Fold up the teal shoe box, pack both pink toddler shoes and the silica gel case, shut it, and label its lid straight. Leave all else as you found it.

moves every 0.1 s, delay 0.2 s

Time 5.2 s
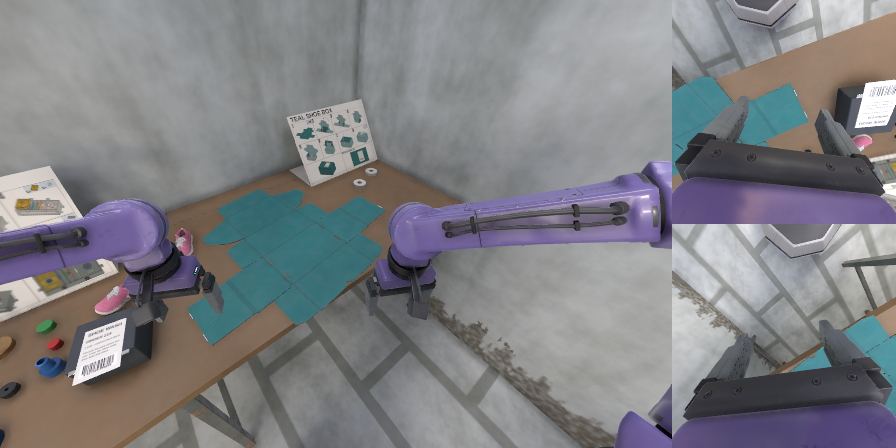C542 R532618321500600500401500484094e599527285 L432611314500600500401500484094e384534248 E491542

hold
R500498500 L500498500
R500493500e500493500 L500493500e500493500
R500486500e500485500 L500486500e500485500
R500478500e500478500 L500478500e500478500
R500473499e500475498 L500473499e500475499
R500470500e501474497 L500470499e501474498
R500472500e500475498 L500473500e501475499
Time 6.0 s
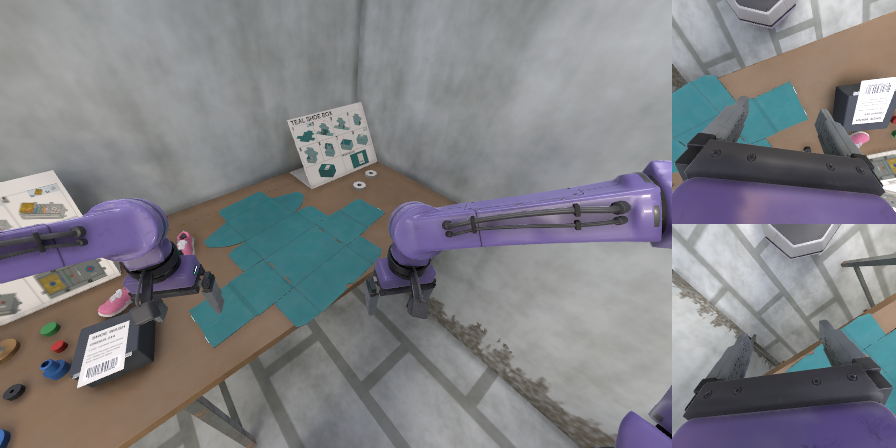C542 R532617321500600500401500484094e599527284 L432611314500600500401500484094e384534248 E491542

R500475500e500477500 L500475500e500476500
R500477500e500477501 L500477500e500477501
R500477500e500476501 L500476500e500476500
R500477500e500476500 L500477500e500476501
R500477499e500476500 L500477500e500476500
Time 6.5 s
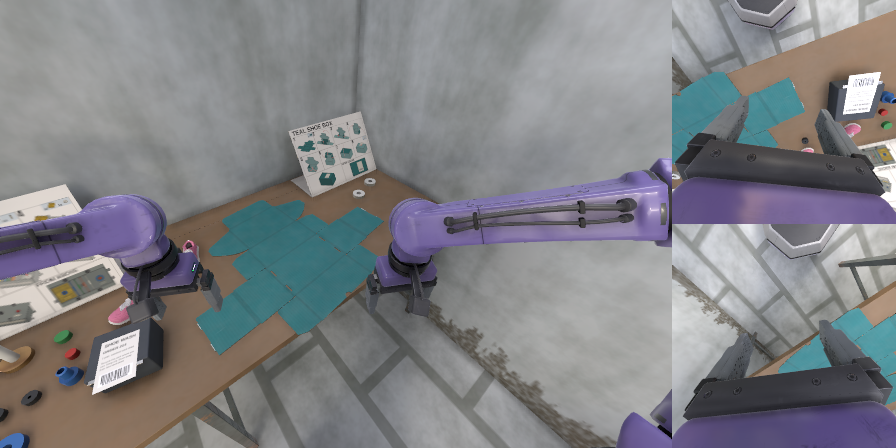C542 R532616321500600500401500484094e599527284 L431609314500600500401500484094e384534248 E491542

R500477499e500476500 L500477500e500476500
R500476500e500476500 L500476500e500476500
R500476500e500476500 L500476500e500476500
R500477500e500476501 L500477500e500477500
R500481500e499477502 L500481500e499478502
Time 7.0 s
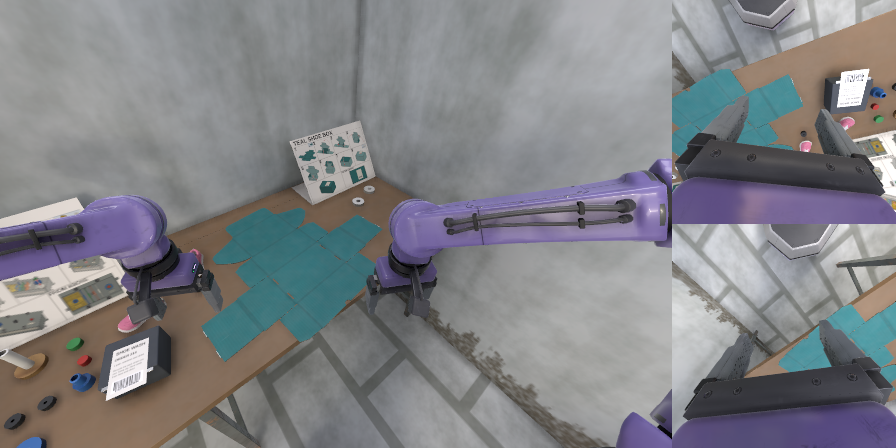C542 R532616321500600500401500484094e599527284 L431609314500600500401500484094e384534248 E491542

R500488500e499483503 L500487500e499483502
hold
L500499500
hold
hold
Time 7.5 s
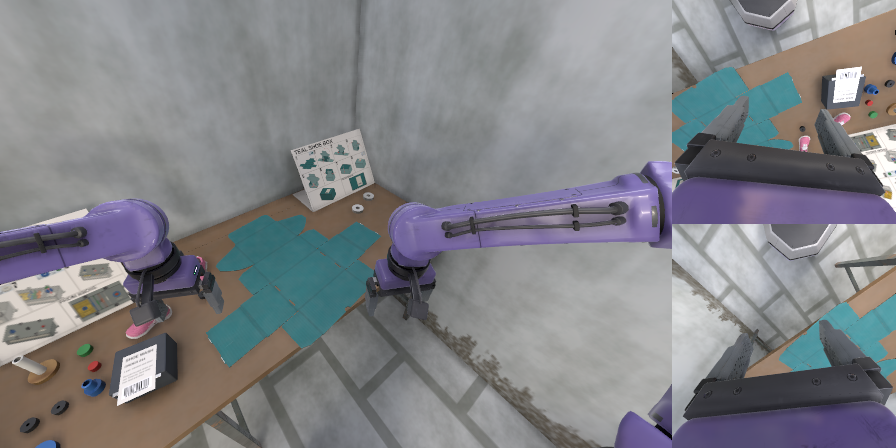C542 R532618321500600500401500484094e599527285 L431611314500600500401500484094e384534248 E491542

hold
B500500498
R500499500 B501500492
B502500481
B504500468
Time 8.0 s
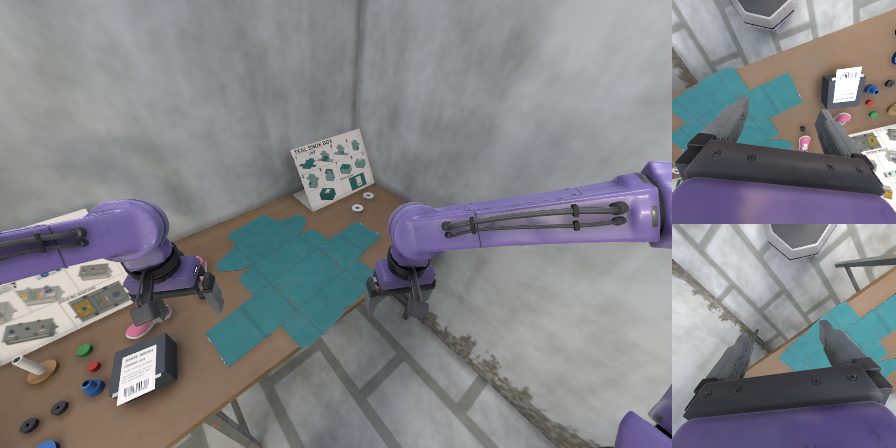C542 R532618321500600500401500484094e599527285 L431611314500600500401500484094e384534248 E491542

R502500501 L502500501 B505500457
B506500448
R502500500 B507500439
L501499500 B508499432
B509499426
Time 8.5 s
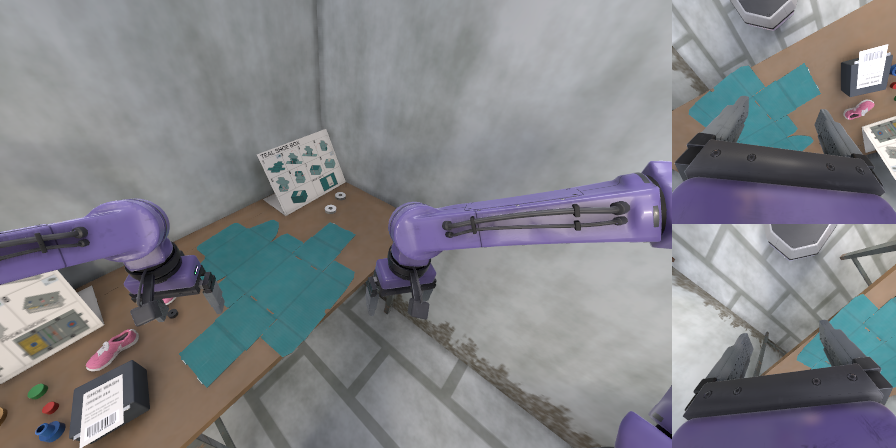C542 R532618321500600500401500484094e598527286 L432611314500600500401500484094e384534245 E491542

R501500500 B509499422
B510499420
L501500500 B510499419
B510499421
B509499423
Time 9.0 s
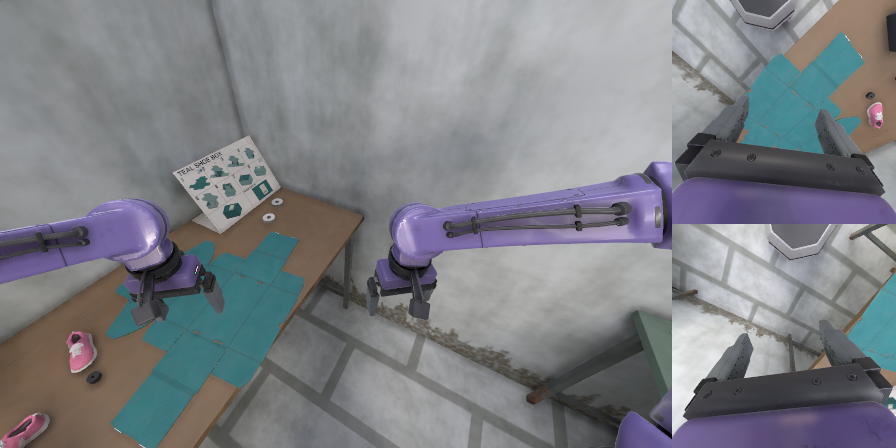C542 R532618321500600500401500484094e597527286 L432611314500600500401500484094e384534244 E491542

B508499428
B507499434
B507499442
B506500450
B505500460
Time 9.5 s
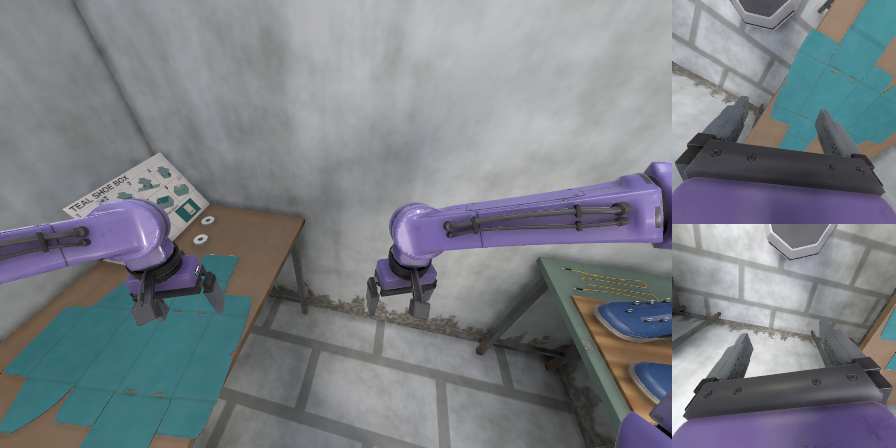C542 R532618321500600500401500484094e598527286 L432611314500600500401500484094e384534245 E491542

B503500471
R499499499 L499499499 B502500483
R498499499 L498499498 B502500494
B508500500
B518500502
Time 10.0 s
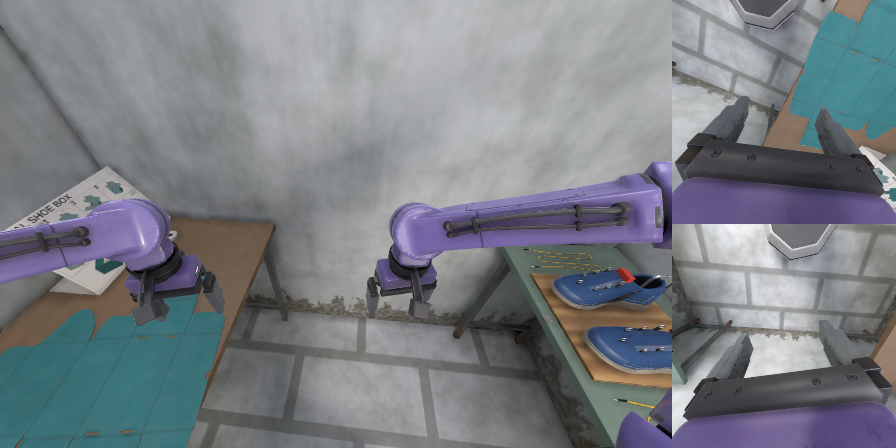C542 R532618321500600500401500484094e599527284 L432611314500600500401500484094e384534248 E491542

B529500502
B540500503
B550500504
B557500504
B563500504
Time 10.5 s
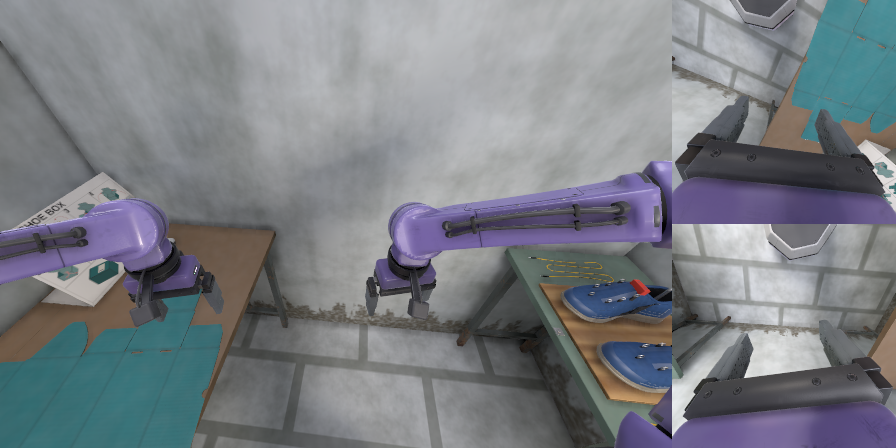C542 R532617321500600500401500484094e599527282 L431610314500600500401500484094e385534246 E491542

B567500505
B568500505
B568500504
B565500504
B561500504
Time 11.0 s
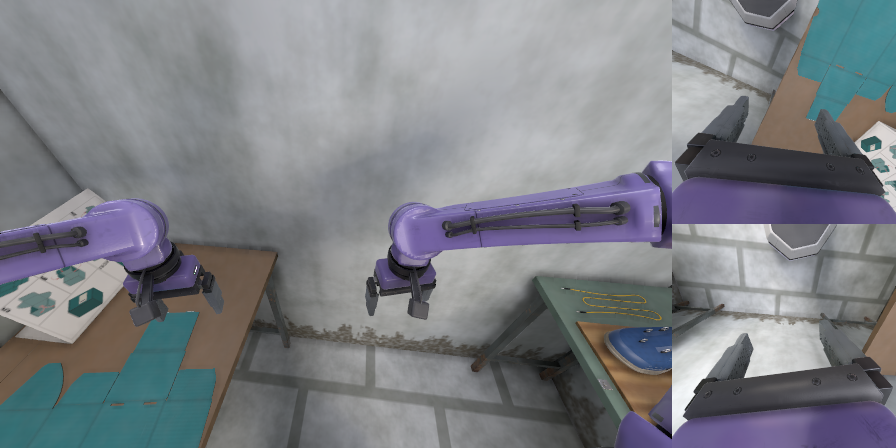C542 R532617321500600500401500484094e599527281 L432611314500600500401500484094e385534245 E491542

B554500503
B546500502
B536500502
B526500501
B514500501
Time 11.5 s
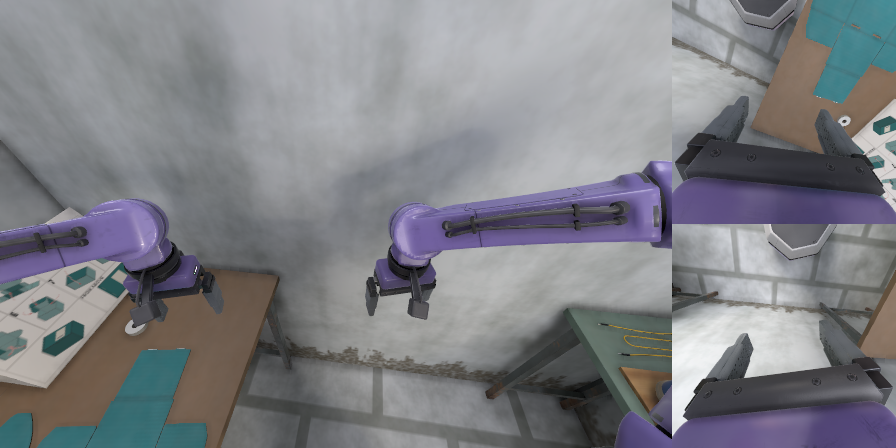C542 R532618321500600500401500484094e599527281 L432611314500600500401500484094e385534245 E491542

B504500502
B499500506
B499500512
B500500521
B500500530
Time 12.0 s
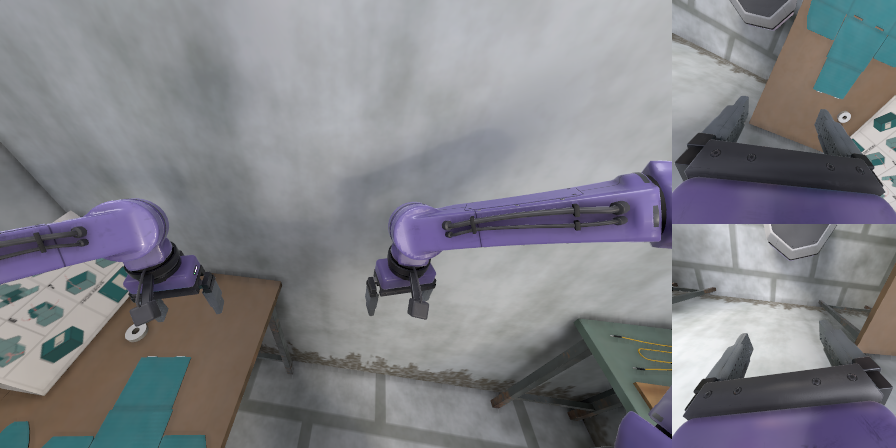C542 R532617321500600500401500484094e599527284 L431611314500600500401500484094e384534249 E491542

R498501503 B500500538
L498500499 B500500544
B500500551
B500500558
B500500563
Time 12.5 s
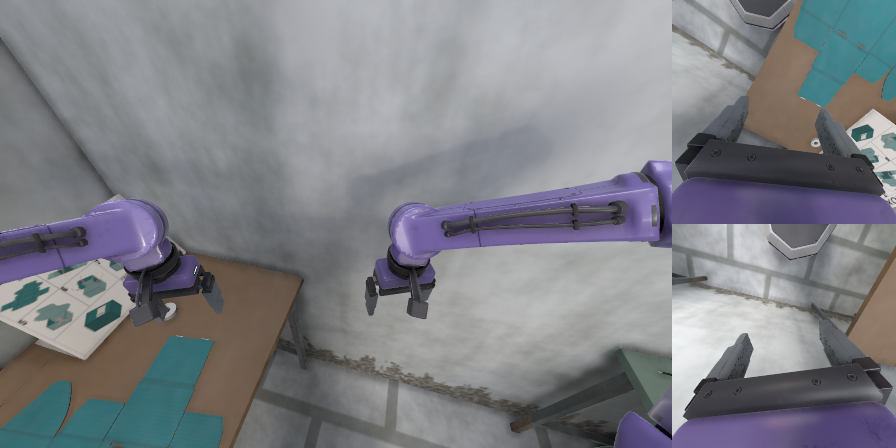C542 R532618321500600500401500484094e600527282 L431611314500600500401500484094e385534250 E491542

B500500568
B500500573
B500500577
R499499499 B500500580
B500500583
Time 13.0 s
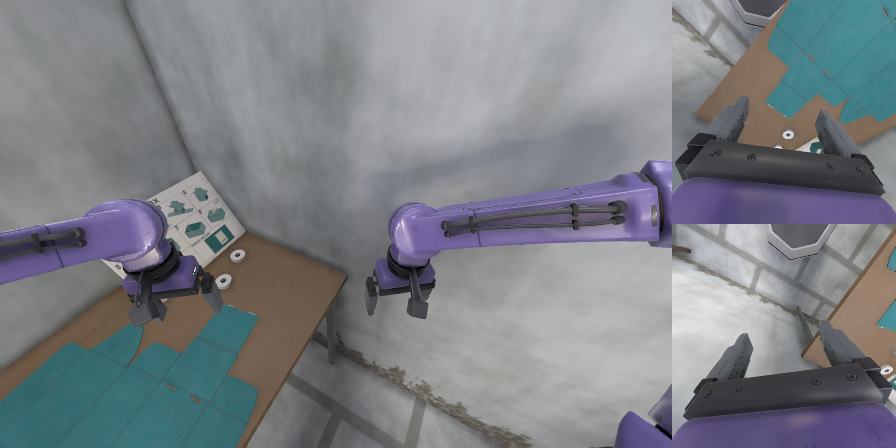C542 R532618321500600500401500484094e600527282 L431611314500600500401500484094e385534251 E491542

L500500499 B500500585
B500500586
B501500586
B501500586
B500500586
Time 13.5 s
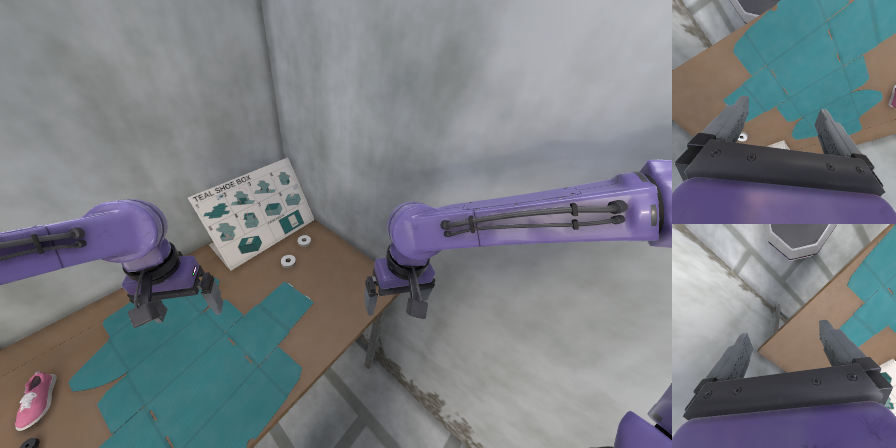C542 R531617321500600500401500484094e600527281 L431611314500600500401500484094e385534251 E491542

B500500584
R500500499 B500500581
B500500577
B500500574
B500500569
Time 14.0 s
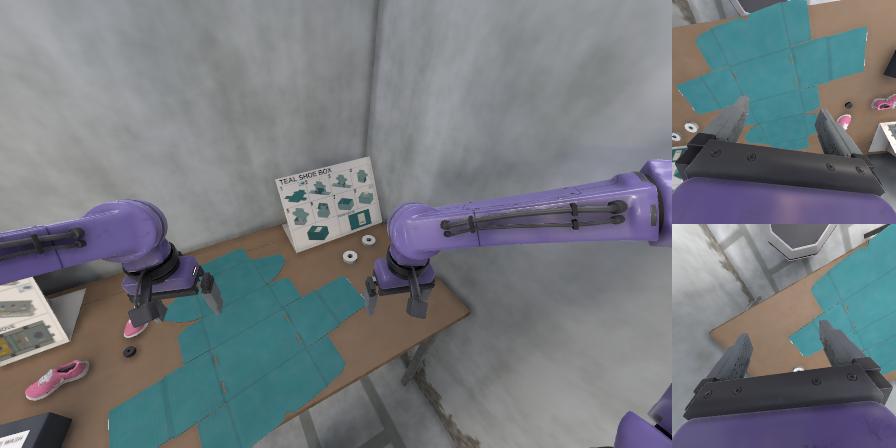C542 R532617321500600500401500484094e600527282 L431611314500600500401500484094e385534251 E491542

B500500564
B500500559
B500500553
B500500546
R501500500 L501500500 B500500538
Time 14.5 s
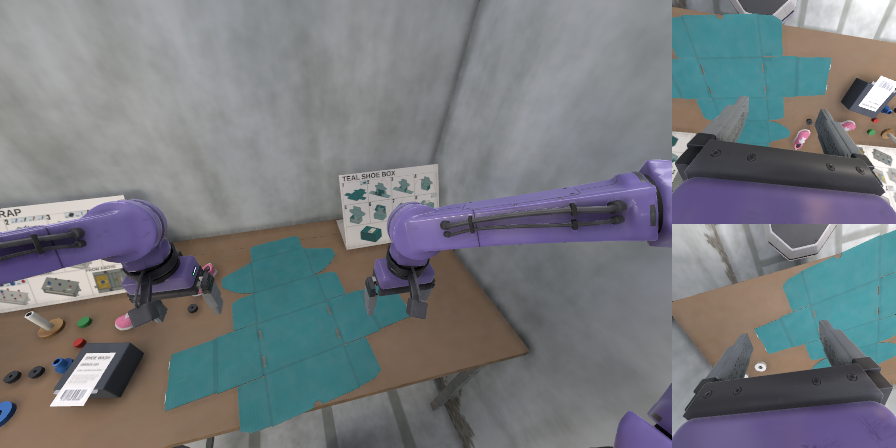C542 R531618321500600500401500484094e600527283 L431611314500600500401500484094e385534250 E491542

B500500531
R502500500 L501500501 B500500524
B500500517
L501500501 B500500508
hold
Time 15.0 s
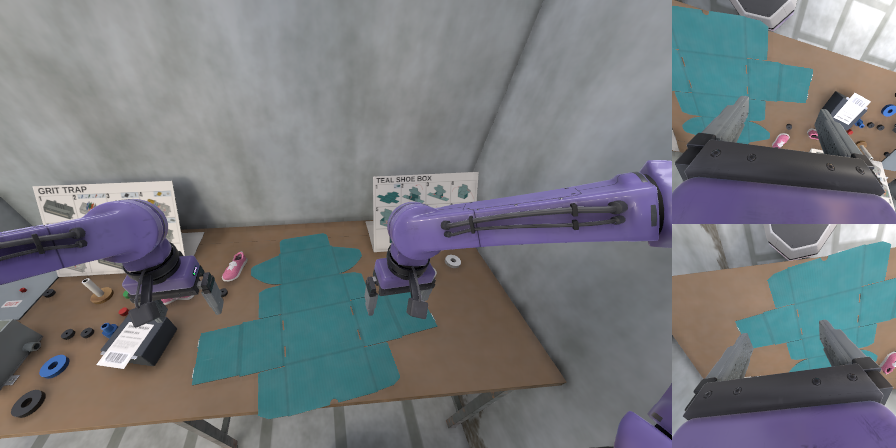C542 R532618321500600500401500484094e599527284 L431611314500600500401500484094e384534249 E491542

hold
hold
hold
R500500499
hold
